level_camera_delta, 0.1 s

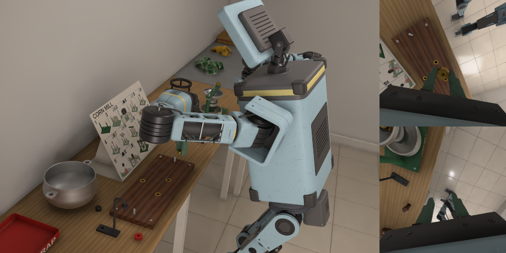R 355 841 1901, 0 100 0, 98 0 21, 42. L 53 847 1400, 1 100 0, 51 -1 -86, 29. Base. Camera 1020, 5 47 88, 99 -10 0

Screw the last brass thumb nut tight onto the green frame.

R500499500500500500500 L519503540501500500471 B500500500
